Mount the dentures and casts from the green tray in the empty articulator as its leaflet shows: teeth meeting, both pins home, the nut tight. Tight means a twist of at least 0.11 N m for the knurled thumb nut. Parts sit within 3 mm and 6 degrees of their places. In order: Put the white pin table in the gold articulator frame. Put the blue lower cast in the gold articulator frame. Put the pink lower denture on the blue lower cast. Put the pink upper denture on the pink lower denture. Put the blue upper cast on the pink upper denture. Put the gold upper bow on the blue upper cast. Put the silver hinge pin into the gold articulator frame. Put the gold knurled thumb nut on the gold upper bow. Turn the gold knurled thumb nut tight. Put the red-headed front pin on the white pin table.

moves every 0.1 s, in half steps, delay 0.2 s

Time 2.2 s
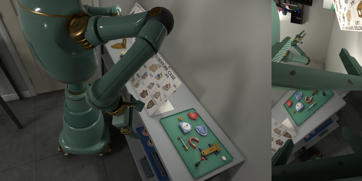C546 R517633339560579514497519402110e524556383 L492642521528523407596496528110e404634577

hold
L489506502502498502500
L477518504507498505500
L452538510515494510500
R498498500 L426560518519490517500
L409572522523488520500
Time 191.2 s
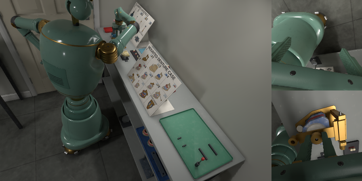C546 R484696605500600500597500526023e511638538 L349775540519596480523515596110e298662559

R498506500500614500500e502522500
R498506500500614500500
R498506500502612500500
R498506500502612500500
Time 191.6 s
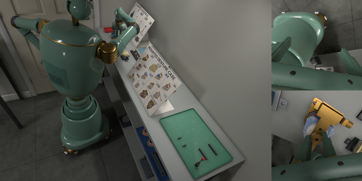C546 R484696605500600500578500437023e511642538 L349775540519596480523515596110e298662559

R498506500502614500500
R498506500500614500500
R498506500500612500500
R498506500502614500500
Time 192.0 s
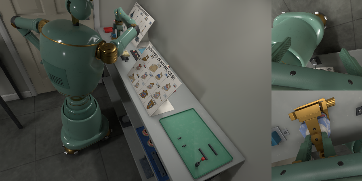C546 R484696605500600501507501400023e512644539 L349775540519596480523515596110e298662559

R498506500502614500500
R498504500502614500500
R498504502502614500500
R498504502502604502500
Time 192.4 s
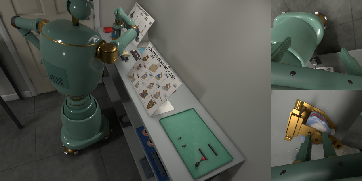C546 R484696605500600501430501428023e512647539 L349775540519596480523515596110e298662559

R498504500502590502500
R498504500502562500500
R498504500500528500500
hold
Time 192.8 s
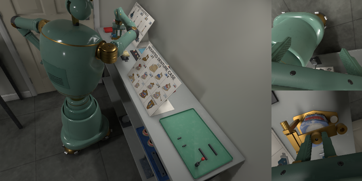C546 R485696605500600501402500481023e511649539 L349775540519596480523515596110e298662559

hold
R498498500500500500512
R498494500500496500500
R498494500500468500500e500500500
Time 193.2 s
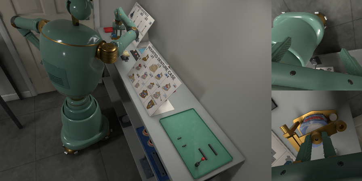C546 R485696605500600500401500487025e511650539 L349775540519596480523515596110e298662559

R500496500500436500500
R500500500500410500500
R500498498500394500500
R500500498498388500500
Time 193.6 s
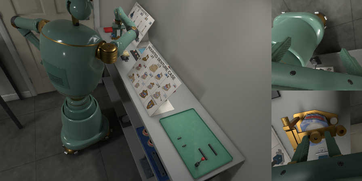C546 R484696605500600501414501448035e511649539 L349775540519596480523515596110e298662559

R500500498498388500500
R500500500498388500500
R500498498498388500500
R500498498500388500500
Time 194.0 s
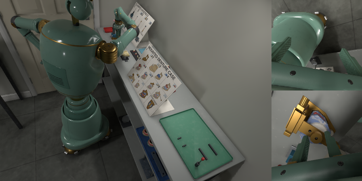C546 R484696605500600500481500402035e511645539 L349775540519596480523515596110e298662559

R500500498500386500500
R502500500498386500500
R500498500498388500500
R500498500498388500500
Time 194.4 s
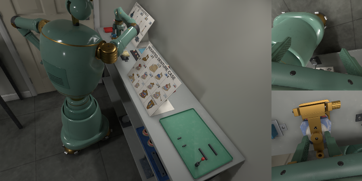C546 R484696605500600500560500420035e511642539 L349775540519596480523515596110e298662559

R500498498500386500500
R500500498500388502500e502498500
R500500498498388502500
R502500498498388500500
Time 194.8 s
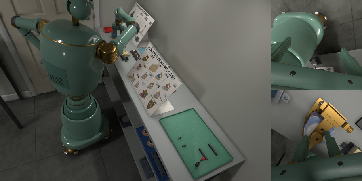C546 R484695605500600501600500490035e511639538 L349775540519596480523515596110e298662559

R500498500500386500500
R500498500500388500500
R500500498498388500500
R500500498498386500500
